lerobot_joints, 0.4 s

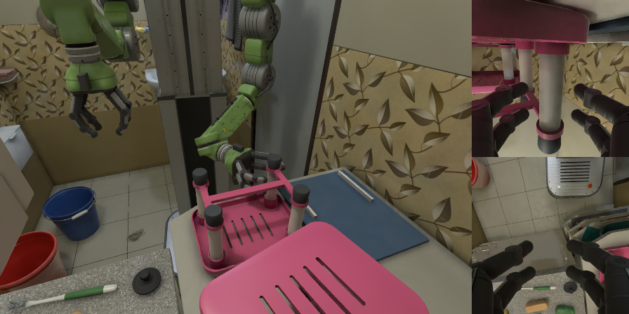R joints 1 -60 88 90 105 165 13, 334 -203 232, 0 0 -100, 0 100 0, 39, tips 18 -28 147, 18 27 146, -18 27 146, -18 -27 146. L joints -49 -16 2 80 56 102 172, 425 178 95, 82 57 0, -57 82 0, 55, tips 18 36 147, 18 -35 147, -18 -35 147, -18 36 147. Torso joints 839. Base. Camera 901 2 487, -82 15 -55, 18 98 -1
{"right_j1.pos": 1.4, "right_j2.pos": -59.6, "right_j3.pos": 88.3, "right_j4.pos": 89.9, "right_j5.pos": 104.9, "right_j6.pos": 165.0, "right_j7.pos": 13.4, "right_grip.pos": 31, "right_thumb_x.pos": 18.4, "right_thumb_y.pos": -28.0, "right_thumb_z.pos": 146.5, "right_index_x.pos": 18.4, "right_index_y.pos": 27.5, "right_index_z.pos": 146.3, "right_middle_x.pos": -18.4, "right_middle_y.pos": 27.5, "right_middle_z.pos": 146.3, "right_ring_x.pos": -18.4, "right_ring_y.pos": -27.5, "right_ring_z.pos": 146.3, "left_j1.pos": -49.5, "left_j2.pos": -16.1, "left_j3.pos": 2.2, "left_j4.pos": 80.0, "left_j5.pos": 55.8, "left_j6.pos": 101.9, "left_j7.pos": 172.5, "left_grip.pos": 43, "left_thumb_x.pos": 18.4, "left_thumb_y.pos": 35.7, "left_thumb_z.pos": 146.9, "left_index_x.pos": 18.4, "left_index_y.pos": -34.8, "left_index_z.pos": 146.9, "left_middle_x.pos": -18.4, "left_middle_y.pos": -35.2, "left_middle_z.pos": 146.6, "left_ring_x.pos": -18.4, "left_ring_y.pos": 35.7, "left_ring_z.pos": 147.1, "t1.pos": 838.9, "forward.pos": 0.0, "left.pos": 0.0, "turn_left.pos": 0.0}

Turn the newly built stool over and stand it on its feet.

{"right_j1.pos": 1.4, "right_j2.pos": -59.6, "right_j3.pos": 88.3, "right_j4.pos": 89.9, "right_j5.pos": 104.9, "right_j6.pos": 165.0, "right_j7.pos": 13.4, "right_grip.pos": 32, "right_thumb_x.pos": 18.4, "right_thumb_y.pos": -28.2, "right_thumb_z.pos": 146.5, "right_index_x.pos": 18.4, "right_index_y.pos": 28.2, "right_index_z.pos": 146.4, "right_middle_x.pos": -18.4, "right_middle_y.pos": 28.2, "right_middle_z.pos": 146.4, "right_ring_x.pos": -18.4, "right_ring_y.pos": -28.2, "right_ring_z.pos": 146.4, "left_j1.pos": -49.5, "left_j2.pos": -16.3, "left_j3.pos": 2.2, "left_j4.pos": 80.3, "left_j5.pos": 55.8, "left_j6.pos": 101.7, "left_j7.pos": 172.5, "left_grip.pos": 32, "left_thumb_x.pos": 18.4, "left_thumb_y.pos": 26.7, "left_thumb_z.pos": 146.9, "left_index_x.pos": 18.4, "left_index_y.pos": -25.8, "left_index_z.pos": 146.9, "left_middle_x.pos": -18.4, "left_middle_y.pos": -27.2, "left_middle_z.pos": 146.6, "left_ring_x.pos": -18.4, "left_ring_y.pos": 26.7, "left_ring_z.pos": 147.1, "t1.pos": 838.9, "forward.pos": 0.0, "left.pos": 0.0, "turn_left.pos": 0.0}
